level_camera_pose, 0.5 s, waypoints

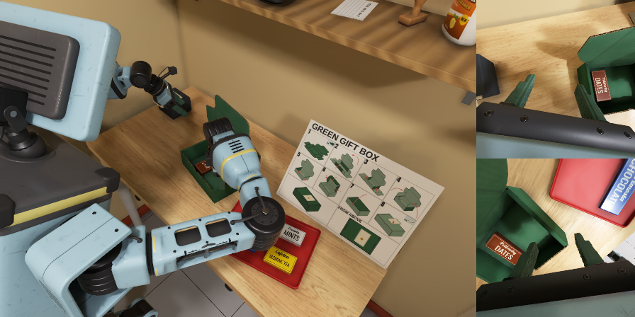R -55 783 658, 1 100 1, 8 1 -100, 64. L -217 727 970, 56 81 18, 30 1 -95, 70. Base. Camera 902, 0 72 69, 100 0 0
R486696414501600501508501400064 L446682493556581518530501405070 B500500500

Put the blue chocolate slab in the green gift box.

R504696374500600500452500412064
